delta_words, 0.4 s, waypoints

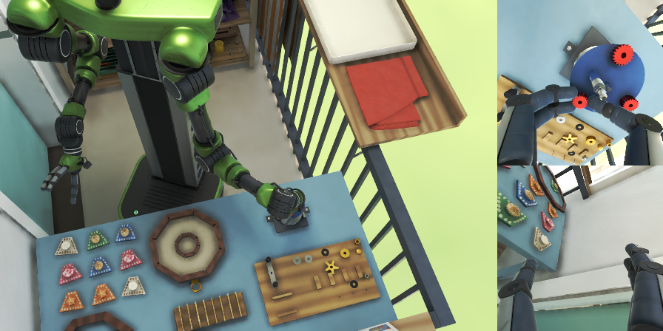R -601 1521 646, -20 15 -97, -29 -95 -8, 126, tips 0 -75 146, 12 74 147, -12 74 147. L 193 1572 598, 1 100 -1, 69 0 73, 13, tips 0 18 130, 12 -12 131, -12 -13 131. Base. Camera 1674, 3 89 45, 100 -3 0

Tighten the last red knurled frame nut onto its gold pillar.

R right 0 tipaway 0t500500500i500500500m500500500 L right 0 cw 1 close 13t500487492i500510495m500511494 B500500500
